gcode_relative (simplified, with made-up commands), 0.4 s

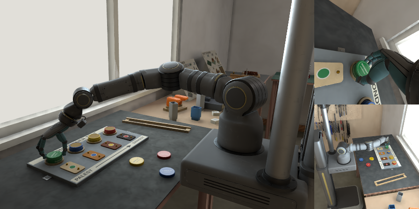R 613 243 41, 0 0 -100, 68 73 0, 47, tips 13 9 104, 18 68 106, 3 69 105. Base. Camera -66 758 453, 46 -84 -28, -87 -49 2

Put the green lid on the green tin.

G91 G1 X0.0 Y0.2 Z0.7 A0.0 B0.0 C0.0 S58.1
M100 (thumb) -1.0 -12.0 -0.3
M100 (index) 0.1 11.1 0.0
M100 (middle) -0.1 7.4 0.3
